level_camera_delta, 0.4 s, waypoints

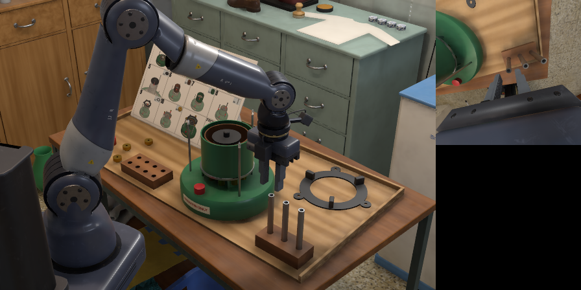R 107 761 1119, 0 100 0, 73 0 -69, 31. Base. Camera 946, -1 51 86, 100 2 0

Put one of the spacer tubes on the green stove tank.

R501560500500500499497 B500500500
